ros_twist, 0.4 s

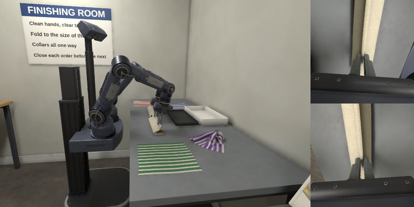R 420 -238 52, -20 0 -98, 98 1 -20, 8. L 420 -78 52, -20 0 -98, -98 -1 20, 8. Base. Camera 246 -1209 401, 14 96 -22, 99 -14 1

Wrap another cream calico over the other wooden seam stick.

right_twist: {linear: {x: 0.008, y: -0.002, z: 0.008}, angular: {x: -0.01, y: 0.03, z: 0.00}}
right_gripper: {position: 0.008}
left_twist: {linear: {x: 0.007, y: -0.001, z: 0.006}, angular: {x: 0.00, y: 0.05, z: 0.00}}
left_gripper: {position: 0.008}
cmd_vel: {linear: {x: 0.000, y: 0.000}, angular: {z: 0.000}}
